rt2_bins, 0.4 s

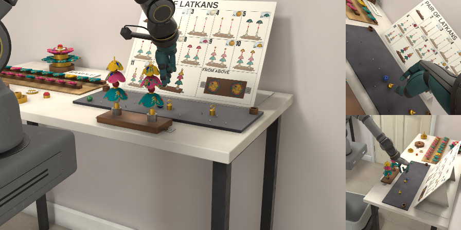R 556 -112 88, -2 0 -100, 100 9 -2, 9, tips 13 24 105, 13 55 105, 5 37 63. Camera -422 -512 344, 89 35 -31, 36 -93 0

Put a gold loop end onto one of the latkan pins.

0 135 123 111 128 127 137 223 128 128 128 128 128 128 128 128 128
